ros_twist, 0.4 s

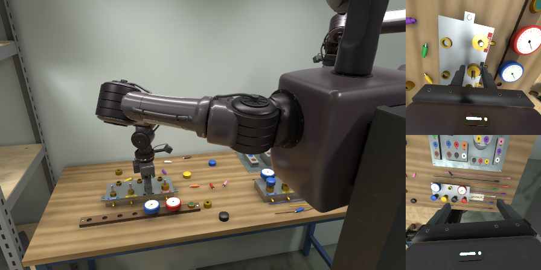R 405 -314 344, 0 0 -100, 0 -100 0, 110. L 507 374 53, 0 -1 -100, -100 7 0, 39. Base. Camera -369 511 673, 84 -34 -42, -38 -93 1

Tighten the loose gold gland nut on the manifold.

right_twist: {linear: {x: 0.000, y: 0.000, z: 0.000}, angular: {x: 0.00, y: 0.00, z: 0.00}}
right_gripper: {position: 0.110}
left_twist: {linear: {x: -0.001, y: -0.001, z: -0.001}, angular: {x: 0.00, y: 0.01, z: 1.28}}
left_gripper: {position: 0.039}
cmd_vel: {linear: {x: 0.000, y: 0.000}, angular: {z: 0.000}}
